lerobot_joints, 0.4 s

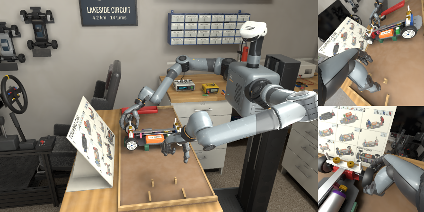R joints 82 48 -98 87 58 -23 91, 707 -25 70, -1 50 -87, 100 3 0, 55, tips 15 12 123, 27 84 125, 6 83 124, -14 43 57. L joints 36 106 -53 98 -43 45 124, 512 372 147, 0 0 -100, -74 68 0, 73, tips 17 -2 123, 28 -91 125, 6 -92 124, -13 -40 66. Torso joints 653. Base. Camera 668 1167 737, -10 -91 -41, -99 10 1
{"right_j1.pos": 82.0, "right_j2.pos": 48.1, "right_j3.pos": -98.2, "right_j4.pos": 86.6, "right_j5.pos": 57.9, "right_j6.pos": -22.8, "right_j7.pos": 90.5, "right_grip.pos": 57, "right_thumb_x.pos": 15.1, "right_thumb_y.pos": 11.8, "right_thumb_z.pos": 123.5, "right_index_x.pos": 26.9, "right_index_y.pos": 83.8, "right_index_z.pos": 124.7, "right_middle_x.pos": 5.6, "right_middle_y.pos": 82.8, "right_middle_z.pos": 124.5, "right_ring_x.pos": -13.5, "right_ring_y.pos": 42.8, "right_ring_z.pos": 56.7, "left_j1.pos": 36.2, "left_j2.pos": 106.4, "left_j3.pos": -53.5, "left_j4.pos": 98.3, "left_j5.pos": -43.4, "left_j6.pos": 45.2, "left_j7.pos": 123.6, "left_grip.pos": 76, "left_thumb_x.pos": 16.7, "left_thumb_y.pos": -1.8, "left_thumb_z.pos": 123.5, "left_index_x.pos": 27.6, "left_index_y.pos": -91.2, "left_index_z.pos": 124.6, "left_middle_x.pos": 5.6, "left_middle_y.pos": -91.9, "left_middle_z.pos": 124.1, "left_ring_x.pos": -13.1, "left_ring_y.pos": -40.3, "left_ring_z.pos": 66.3, "t1.pos": 652.7, "forward.pos": 0.0, "left.pos": 0.0, "turn_left.pos": 0.0}

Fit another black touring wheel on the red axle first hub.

{"right_j1.pos": 81.8, "right_j2.pos": 45.6, "right_j3.pos": -97.4, "right_j4.pos": 85.5, "right_j5.pos": 56.7, "right_j6.pos": -24.4, "right_j7.pos": 92.0, "right_grip.pos": 42, "right_thumb_x.pos": 22.8, "right_thumb_y.pos": 55.7, "right_thumb_z.pos": 110.4, "right_index_x.pos": 25.0, "right_index_y.pos": 59.8, "right_index_z.pos": 120.9, "right_middle_x.pos": 5.6, "right_middle_y.pos": 60.5, "right_middle_z.pos": 118.6, "right_ring_x.pos": -13.5, "right_ring_y.pos": 42.9, "right_ring_z.pos": 56.7, "left_j1.pos": 35.9, "left_j2.pos": 106.3, "left_j3.pos": -53.6, "left_j4.pos": 97.8, "left_j5.pos": -42.7, "left_j6.pos": 45.3, "left_j7.pos": 122.6, "left_grip.pos": 77, "left_thumb_x.pos": 16.6, "left_thumb_y.pos": -1.0, "left_thumb_z.pos": 123.3, "left_index_x.pos": 28.0, "left_index_y.pos": -91.9, "left_index_z.pos": 124.5, "left_middle_x.pos": 5.6, "left_middle_y.pos": -92.7, "left_middle_z.pos": 124.0, "left_ring_x.pos": -13.2, "left_ring_y.pos": -40.3, "left_ring_z.pos": 66.4, "t1.pos": 652.6, "forward.pos": 0.0, "left.pos": 0.0, "turn_left.pos": -0.2}
